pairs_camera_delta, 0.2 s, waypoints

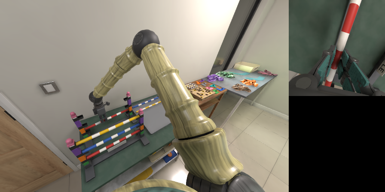R -337 196 798, -1 82 57, 60 46 -66, 17. Base. Camera 743, 0 -82 -57

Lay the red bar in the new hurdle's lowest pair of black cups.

position x=+1 y=+1 z=-2 grip=-7 | base forward=+0 left=+0 turn_left=+0.0
